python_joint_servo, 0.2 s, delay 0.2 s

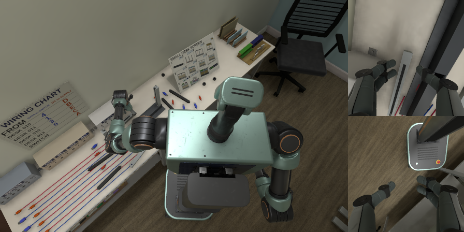R joints -49 9 120 9 -74 -85, 131 -257 33, -5 4 -100, 2 100 4, 45, tips 0 -31 145, 12 30 146, -12 30 146. L joints 2 33 80 34 -81 57, 428 456 66, 4 0 -100, -46 -89 -2, 42, tips 0 30 146, 12 -29 147, -12 -28 147. Torso joints 828. Base. Camera -171 125 1271, 44 2 -90, 4 -100 0
right.servo_j([-0.848, 0.152, 2.100, 0.153, -1.296, -1.486])
right.gripper.move(0.045)
right.move_thumb(0.000, -0.031, 0.145)
right.move_index(0.012, 0.030, 0.146)
right.move_middle(-0.012, 0.030, 0.146)
left.servo_j([0.036, 0.574, 1.395, 0.585, -1.421, 0.994])
left.gripper.move(0.042)
left.move_thumb(0.000, 0.030, 0.146)
left.move_index(0.012, -0.029, 0.147)
left.move_middle(-0.012, -0.028, 0.147)
torso.move(0.828)
base.move(0.000, 0.000, 0.000)

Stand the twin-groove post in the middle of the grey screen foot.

right.move_thumb(0.000, -0.032, 0.145)
right.move_index(0.012, 0.031, 0.146)
right.move_middle(-0.012, 0.031, 0.146)
left.servo_j([-0.071, 0.687, 1.465, 0.751, -1.332, 1.329])
left.gripper.move(0.043)
left.move_thumb(0.000, 0.031, 0.146)
left.move_middle(-0.012, -0.029, 0.147)
base.move(0.000, 0.000, 0.001)
